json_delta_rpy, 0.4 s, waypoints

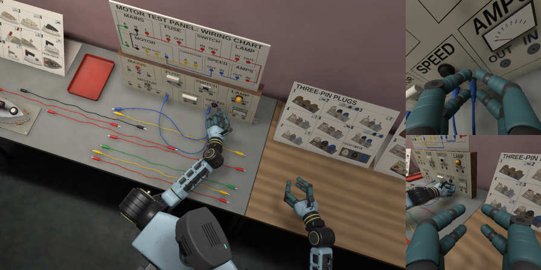R 501 -128 210, 55 78 -29, 82 -58 0, 22, tips 18 -19 131, 19 19 131, -19 20 131, -19 -19 131. L 614 290 63, 84 48 -25, 26 -77 -59, 3, tips 19 10 131, 19 -10 131, -19 -11 131, -19 11 132. Base. Camera -62 -97 1682, 32 22 -92, 61 -79 2

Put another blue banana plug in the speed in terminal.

{"right": {"position": {"x": 0.0, "y": -0.2, "z": -0.1}, "middle": {"middle_x": 0.0, "middle_y": 0.3, "middle_z": 0.1}, "ring": {"ring_x": 0.0, "ring_y": -0.3, "ring_z": 0.1}}, "left": {"position": {"x": 11.1, "y": 4.1, "z": 0.2}, "rotation": {"roll": 0.0, "pitch": -0.2, "yaw": -0.2}, "thumb": {"thumb_x": 0.0, "thumb_y": -0.2, "thumb_z": 0.4}, "index": {"index_x": 0.0, "index_y": -0.2, "index_z": 0.1}, "middle": {"middle_x": 0.0, "middle_y": 24.5, "middle_z": -12.5}, "ring": {"ring_x": 0.0, "ring_y": -25.0, "ring_z": -13.0}}}
